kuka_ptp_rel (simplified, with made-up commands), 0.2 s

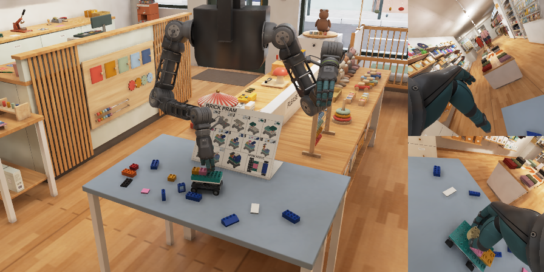R joints 14 15 -51 102 12 -77 36, 399 14 123, -26 1 -97, 91 33 -24, 24, tips 15 26 124, 24 64 126, 6 65 125, -10 43 56. L joints 2 26 36 134 44 -90 -4, 449 437 467, 34 -1 -94, -94 0 -34, 96, tips 15 12 123, 21 -106 124, 4 -106 125, -13 -107 122. Torso joints 521. Base. Camera 1817 449 959, -86 -28 -42, -30 95 -2

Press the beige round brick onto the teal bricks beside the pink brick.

R: PTP_REL {A1 -0.43, A2 0.33, A3 -0.16, A4 -0.38, A5 0.07, A6 1.44, A7 0.72}
R: GRIP(9.0)
L: PTP_REL {A1 0.03, A2 0.05, A3 0.05, A4 -0.05, A5 0.05, A6 -0.02, A7 -0.04}
